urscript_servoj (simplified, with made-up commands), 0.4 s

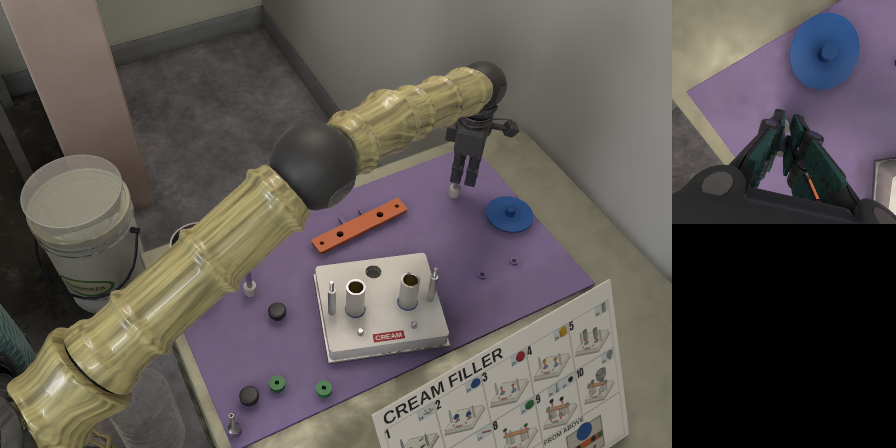R joints 117 15 10 50 -17 -67 69, 994 -378 76, 0 0 -100, -95 -33 0, 10. Torso joints 518. Base. Camera 27 -761 1132, 51 38 -77, 59 -81 0
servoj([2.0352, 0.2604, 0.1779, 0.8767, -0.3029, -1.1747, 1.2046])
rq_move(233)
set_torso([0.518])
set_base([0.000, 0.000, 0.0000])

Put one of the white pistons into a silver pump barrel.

servoj([2.1147, 0.2737, 0.1507, 0.9822, -0.3007, -1.1465, 1.2481])
rq_move(254)
set_base([0.000, 0.000, -0.0003])
